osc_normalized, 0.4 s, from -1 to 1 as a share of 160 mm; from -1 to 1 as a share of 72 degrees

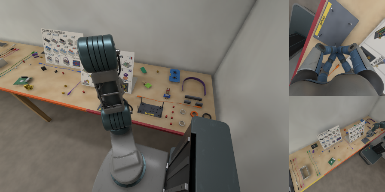R 281 -379 87, 0 1 -100, -19 -98 -1, 7, tips 0 -13 156, 13 0 156, 0 13 156, -13 0 156. Base. Head -74 50. Camera -39 89 720, 17 -61 -77, -96 -27 0

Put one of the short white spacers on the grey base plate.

[0.000, 0.004, -0.011, 0.000, 0.000, 0.000, 1.00, 0.000, 0.000, 0.000, 0.000, 0.000, 0.000, 0.000, 0.000, 0.000, 0.000, 0.000, 0.000, 0.000, 0.000, 0.000, 0.000, 0.000]
